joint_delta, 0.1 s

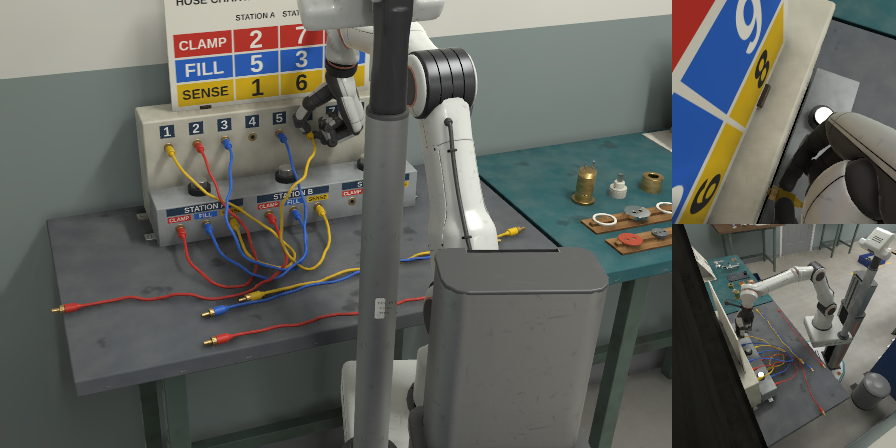R joints -16 22 77 -20 77 79, 705 239 172, 14 67 -73, 22 -74 -64, 0, tips 23 53 154, 27 82 157, 9 64 89, -14 62 79, -31 60 72. Torso joints 451. Base. Camera -1028 273 926, 87 -5 -49, -5 -100 2

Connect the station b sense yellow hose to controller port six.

R500501500500500497501t500499500i501502500m500499500r500500500l501500500
